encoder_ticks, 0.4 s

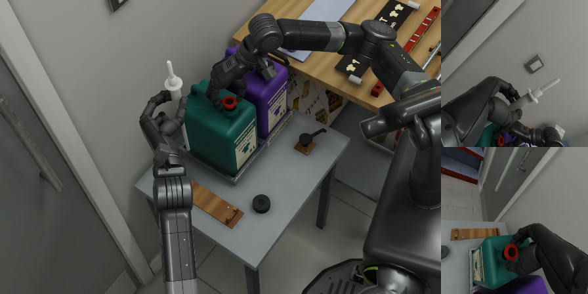R joints 75 52 -49 100 77 -76 3, 556 -229 290, 0 1 -100, 79 61 1, 35, tips 15 21 125, 24 72 125, 7 71 125, -10 41 65, -22 39 58. L joints 87 36 -63 100 70 -21 102, 578 -37 511, -5 -100 0, -100 5 0, 17, tips 15 -30 124, 24 -62 125, 6 -62 125, -10 -43 56, -22 -42 51. Torso joints 189. Base. Camera 127 541 1397, 29 -47 -83, -91 -41 -8
2903,2640,1491,3189,2923,1181,2082,35,15,21,125,24,72,125,7,71,125,-10,41,65,-22,39,58,3033,2458,1330,3190,2840,1806,3214,17,15,-30,124,24,-62,125,6,-62,125,-10,-43,56,-22,-42,51,189,0,0,2048

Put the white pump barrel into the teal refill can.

2908,2632,1474,3195,2894,1167,2088,33,15,23,124,23,71,125,7,70,125,-10,41,64,-21,39,58,3033,2458,1330,3190,2840,1806,3214,2,16,-44,120,23,-53,123,6,-56,123,-11,-43,55,-22,-42,51,189,0,0,2048
